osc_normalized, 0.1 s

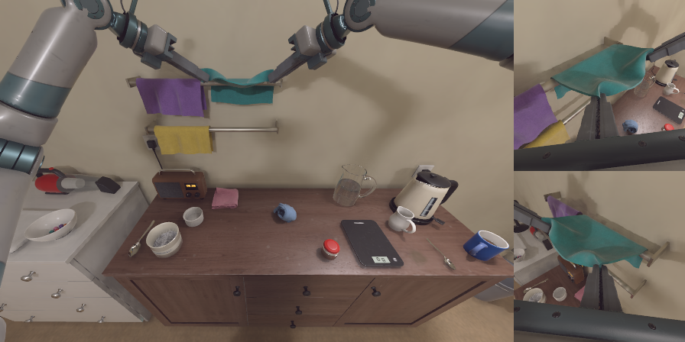R 744 -52 733, 59 61 -53, 67 -73 -11, 3. L 744 165 734, 59 -61 -53, -66 -74 12, 3. Base. Head 0 35. Camera 145 0 802, 82 0 -58, 0 -100 0

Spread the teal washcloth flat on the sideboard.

[-0.049, 0.000, 0.071, -0.006, 0.015, 0.004, 0.94, -0.049, 0.001, 0.071, 0.000, 0.020, 0.007, 0.94, 0.000, 0.000, 0.000, 0.000, 0.000]
